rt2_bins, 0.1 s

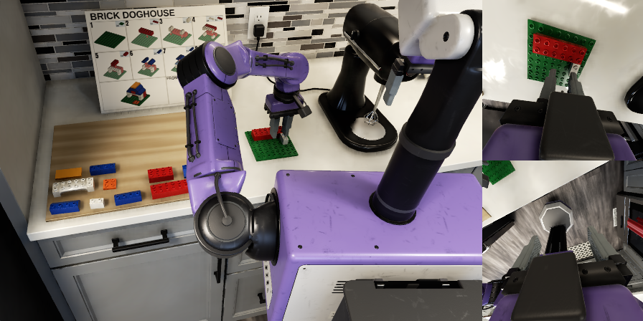R 361 -150 326, 0 0 -100, 0 -100 0, 94. L 566 75 55, 0 0 -100, 29 -96 0, 26. Base. Camera -325 270 795, 72 -7 -69, -4 -100 7

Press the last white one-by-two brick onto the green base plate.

0 128 128 128 128 128 128 0 119 145 130 128 128 141 183 128 128 128
